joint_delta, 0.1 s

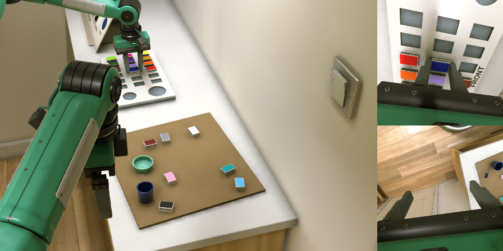R joints 116 56 -86 120 -64 104 -112, 438 -244 328, 0 0 -100, 0 100 0, 110. L joints 102 82 -116 92 91 -75 110, 504 603 37, 0 -1 -100, -98 -18 0, 33. Torso joints 533. Camera 505 -909 974, 9 78 -62, 99 -13 -1

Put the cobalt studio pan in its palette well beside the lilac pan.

L495499499498500506500492
